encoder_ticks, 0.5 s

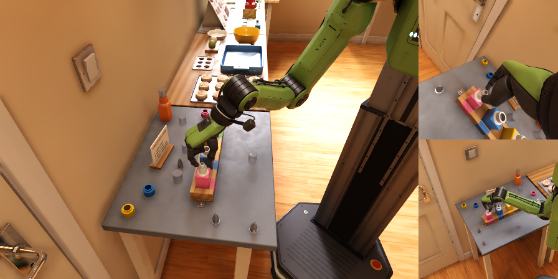R joints 9 18 110 -87 30, 512 -290 126, 0 0 -100, 88 -47 0, 8, tips 16 31 125, 16 63 126, 7 45 62, -10 43 56. Torso joints 803. Base. Camera 828 127 657, -48 -58 -65, -76 65 -2
2153,2254,3299,1061,2394,8,16,31,125,16,63,126,7,45,62,-10,43,56,803,0,0,2048

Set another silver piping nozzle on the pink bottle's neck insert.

2179,2175,3268,1096,2264,27,15,18,125,16,75,126,7,44,73,-10,40,65,803,0,0,2048
